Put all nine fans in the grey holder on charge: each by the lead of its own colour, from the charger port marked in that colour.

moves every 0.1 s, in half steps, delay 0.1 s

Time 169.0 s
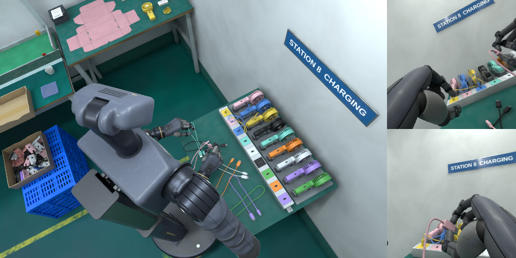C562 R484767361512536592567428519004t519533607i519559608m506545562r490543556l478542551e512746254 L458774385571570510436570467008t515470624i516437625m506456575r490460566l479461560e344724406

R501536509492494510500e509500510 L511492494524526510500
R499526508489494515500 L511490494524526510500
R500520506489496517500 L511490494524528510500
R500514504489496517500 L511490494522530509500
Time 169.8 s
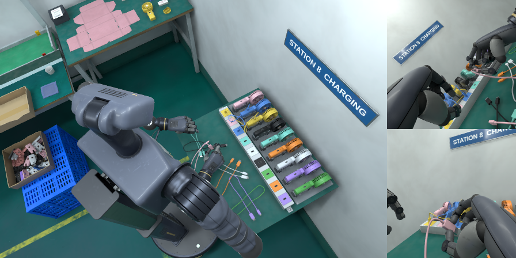C562 R483778364497549587579448532004t519533607i519559608m506545562r490543556l478542551e514745255 L463770382564576507424562522008t515470624i516437625m506456575r490460566l479461560e347717415

R500508504490498518500 L514490493516534504500
R498506504490498518500 L514490493512532503500
R498506504491496516500 L515490491510530502500e507516494
R498504504491498516500 L514494493508532501500e500538474
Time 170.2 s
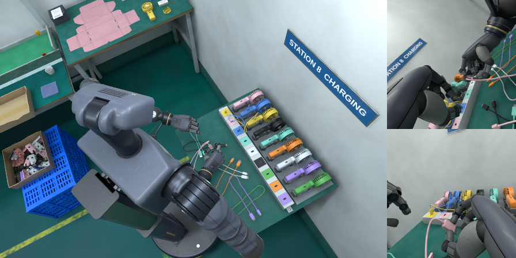C562 R483780365489554583585461537004t519533607i519559608m506545562r490543556l478542551e515745255 L466768380563578500431556547008t515470624i516437625m506456575r490460566l479461560e350715418

R496502505491498516500 L514492493506534500500e505542474
R497500503494498510500 L515490491506536496500
L517492490505538493500
R500500500 L517494490503538493500
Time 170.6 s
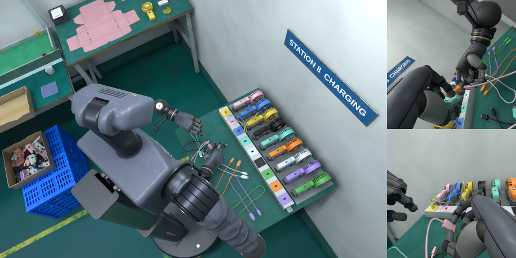C562 R482780365482557580587471540004t519533607i519559608m506545562r490543556l478542551e516744255 L469766378562577487447553566008t515470624i516437625m506456575r490460566l479461560e352723414

Rt502506497i500493496 L517494490504536491500
L520496489504536486500
L521498487502534486500
L526506485500526489500
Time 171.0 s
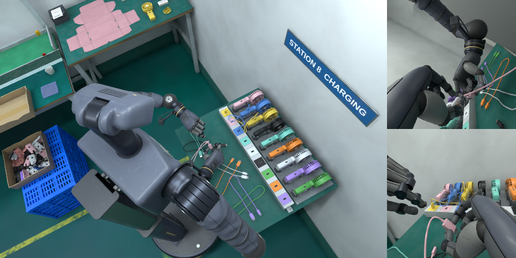C562 R482780365482557580587471540004t520533606i518559608m506545562r490543556l478542551e516744255 L474765375563572472473555579008t515470624i516437625m506456575r490460566l479461560e360729414

L532516481500512494500
L526514485501504498500
L511506494
L501502498
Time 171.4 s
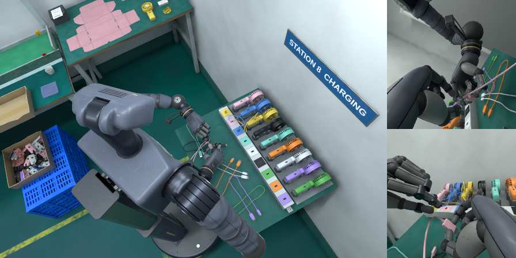C562 R482780365482557580587471540004t520533606i518559608m506545562r490543556l478542551e516744255 L479767371563570466482556581008t515470624i516437625m506456575r490460566l479461560e369735413

hold
hold
hold
L496508494496502509500
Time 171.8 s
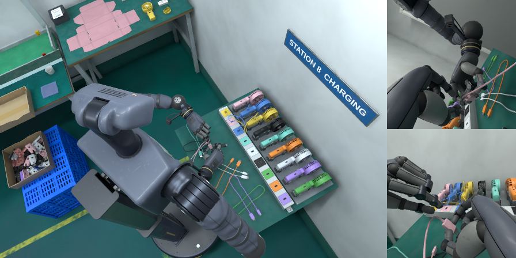C562 R482780365482557580587471540004t520533606i518559608m506545562r490543556l478542551e516744255 L479767371563570466482555581008t515470624i516437625m506456575r490460566l479461560e370735413

Rt499506498 L493516486492504518500
L499524482492504518500
L507528483495502513500
L511524485
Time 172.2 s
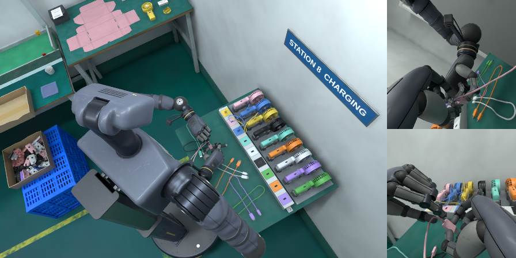C562 R482780365482557580587471540004t520533607i518559608m506545562r490543556l478542551e516744255 L478772368554575461478557579008t515470624i516437625m506456575r490460566l479461560e372735414

L507516488
L502510494500500500500
hold
hold
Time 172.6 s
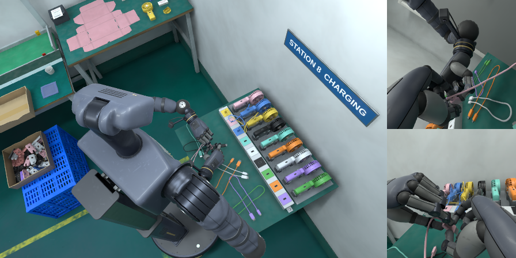C562 R482780365482557580587471540004t520533607i518559608m506545562r490543556l478542551e516744255 L479775366553575461477557579008t515470624i516437625m506456575r490460566l479461560e375737412

hold
Lt500495500i500504500
hold
Lt500495500i500505500
Lt500496500i501505500
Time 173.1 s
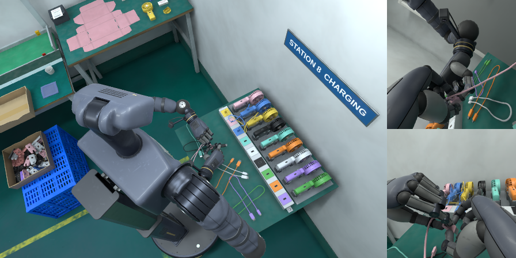C562 R482780365482557580587471540004t520533607i518559608m506545562r490543556l478542551e516744255 L480775366553575461477557579002t515466624i516441625m506456575r490460566l479461560e375737412

Lt500496500i501505500
Lt500496500i500499500
Lt500497499i500505498m500500499r500500499
Lt500493497i501510496m500500497r500500497l500500498
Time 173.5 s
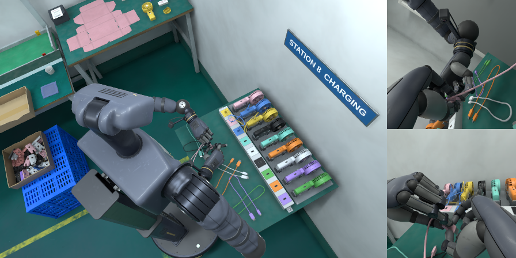C562 R482780365482557580587471540004t519533607i518559608m506545562r490543556l478542551e516744255 L479775366553575461477557579000t515462625i516442626m506456575r490460566l479461560e375737412

Lt501489495i503515494l501500497
Lt501488496m500500497r500500497
Lt501488496i502513495m500500497r500500497l501499497
L500500500m500500497r500500497
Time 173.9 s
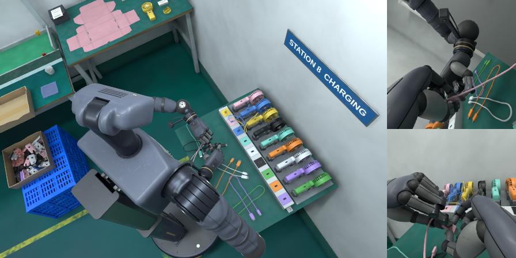C562 R482780365482557580587471540005t519532607i518559608m506545562r490543556l478542551e516744255 L480775366553575461477557579000t515462624i517444625m506456571r490460563l479461557e375737412

Lm500500497r500500497l500500498
Lm500500497r500500497l500500498
hold
Rt500503498i501496498 Lm500500497r500499497l500499498
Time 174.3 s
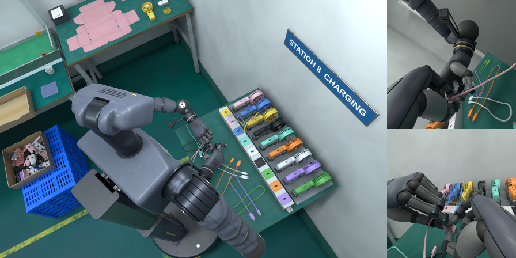C562 R482780365482557580587471540005t519532607i518559608m506545562r490543556l478542551e516744255 L480775366553575461477557579000t515462624i516444625m506456567r490460559l479460554e375737412

Rt499500500i500499500
Rt500498500i500501500 Lm500500497l500499498
Rt500497500i500503499
Rt500496500i499504499 Lm500499498r500499499l500499499
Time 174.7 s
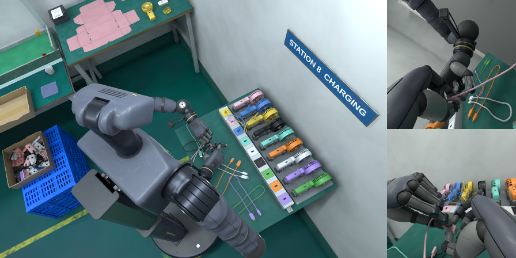C562 R482780365482557580587471540007t519531607i518560608m506545562r490543556l478542551e516744255 L480775366553575461477557579000t515462624i516444625m506456564r490459557l478459552e375737412

Rt499494501i499507500m500499503r500499502l500499501
Rt498497500m500498507r500497503l501497503
Rm500498507r500499505l500499504 Lr499498499
Rm500500506r500499504l500499503
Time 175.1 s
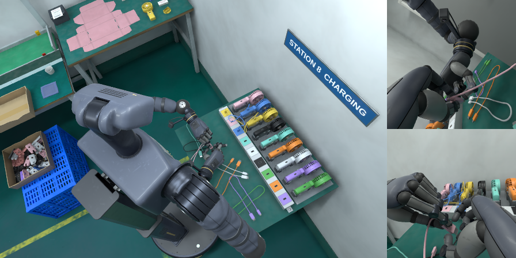C562 R482780365482557580587471540015t518526607i517567608m506543568r490541558l479540553e516744255 L480775366553575461477557579000t515462624i516444625m506455563r490458556l478458551e375737412

Rm500501505
R502500494t500500499r500500502l500500503
R509500484r500500502
R516498472m500500501r500500502l500501503
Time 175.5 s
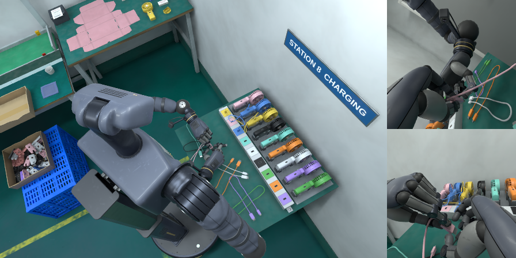C562 R482780364482557580587471540015t517526606i517568608m506544573r490541562l478540557e516744255 L480775366553575461477557579000t515462624i516444625m506455563r490457555l478458551e375737412

R521496459r500500502l501500502e523470471
R525492450r500500502e527462466 L502494505
R529488445r500500502e530454460 L503482519503500503500
R529486445l500499501 L509478534508498508500
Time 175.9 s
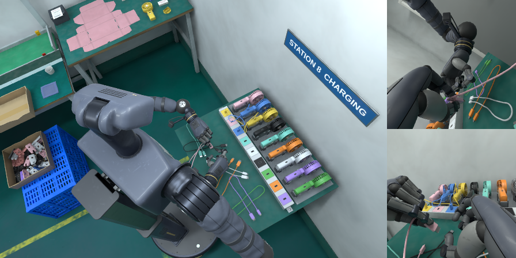C562 R487779355482557580587471540015t518526606i517568608m506544574r490541565l479540559e521737248 L480774367553575461477557579000t515462624i516444625m506455563r490457555l478458551e375737413

R528486449 L524482547516494513500
R519488465 L539490557523494518500
R509494484 L548496566526494522500
L554500568528492522500
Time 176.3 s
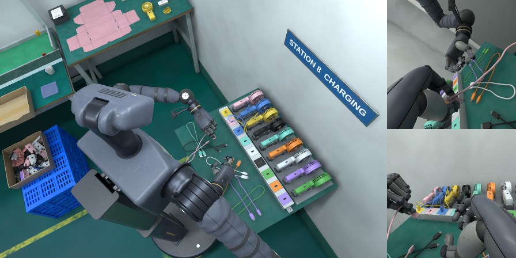C562 R492776346482558580587471540015t518526606i517568608m506544574r490541566l478539560e526728241 L486771379545585474468543585000t515462624i516444625m506455563r490457555l478458551e380731420

L557506567528492522500
L557512565528492521500
L558516563528492521500
L556520558526492520500
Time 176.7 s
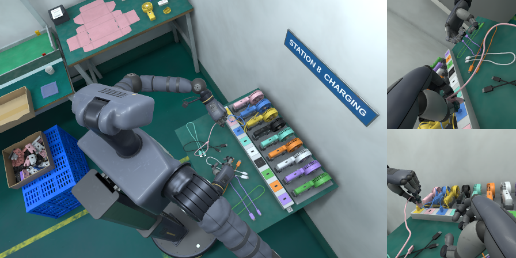C562 R492776346482557580587471540015t518526606i517568608m506544574r490541566l478539560e526727240 L498773395531595495458519589000t515462624i516444625m506455563r490457555l478458551e395724426

L552524552523494518500
L543526542516494513500
L533528529510496506500
L519524517506498502500
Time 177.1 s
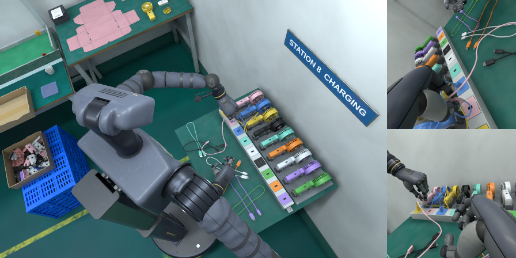C562 R493776346482557580587471540015t518526606i517568608m506544574r490541566l478539560e526727240 L508779406519598510452501588000t515462624i516444625m506455563r490457555l478458551e411719426

L506512507502500501500
hold
hold
hold
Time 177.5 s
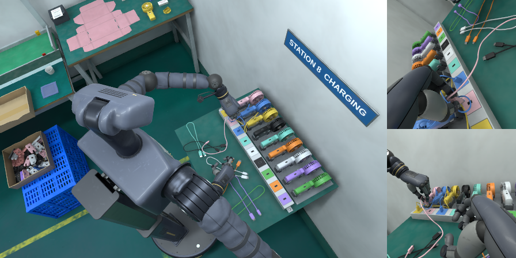C562 R492776346482557580587471540015t518526606i517568608m506544574r490541566l478539560e526727240 L509781407518598511452499588000t515462624i516444625m506455563r490457555l478458551e415720425

hold
L499514502499498497500
L499526502495494496500
L497528501
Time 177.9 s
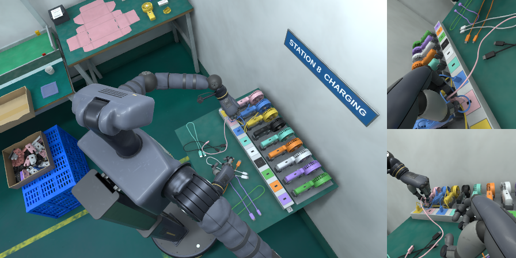C562 R493776346482557580587471540015t518526606i517568608m506544574r490541566l478539560e526727240 L509783407519598511451500587000t515462624i516444625m506455563r490457555l478458551e414720425

L497520501497498497500
L498512499
L500504500
hold
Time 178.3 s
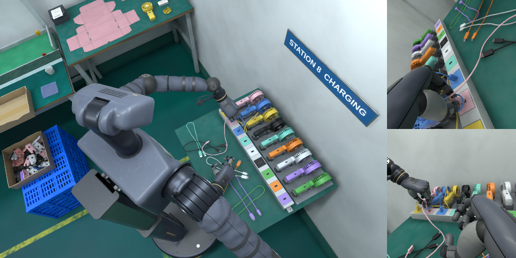C562 R493776346482557580587471540015t518526606i517568608m506544574r490541566l478539560e526727240 L509787408521597509450503586000t515462624i516444625m506455563r490457555l478458551e413723423

hold
L500502500
L503504499497500501500t502488496i502512496
L504506500
L506508500
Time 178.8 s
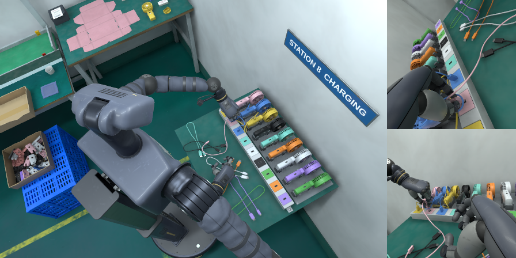C562 R492776346482557580587471540015t518526606i517568608m506544574r490541566l478539560e526727240 L509788407520598508450504586000t515462624i516444625m506455563r490457555l478458551e414723423

L502510501
L497512501t501488496i502514495
L495512502
hold
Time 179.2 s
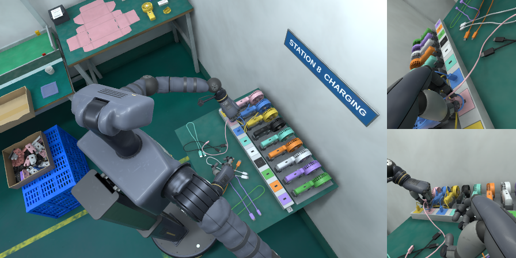C562 R492776345482557580587471540015t518526606i517568608m506544574r490541566l478539560e526727240 L510789407521598508450504586000t515462624i516444625m506455563r490457555l478458551e415724422

hold
hold
Lt502480492i504522491m500501501r500500501l500500501
Lt504470485i506531483
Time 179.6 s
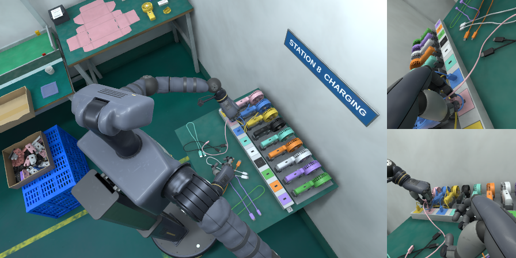C562 R492776345482557580587471540015t518526606i517568608m506544574r490541566l478539560e526727240 L510789407521598508450504586000t515462624i516444625m506455563r490457556l478458551e415724422

L498512504502502501500t505469485
L498516506i506532482l501500500
L496518505m500499499r500500499
L495520507499500502500
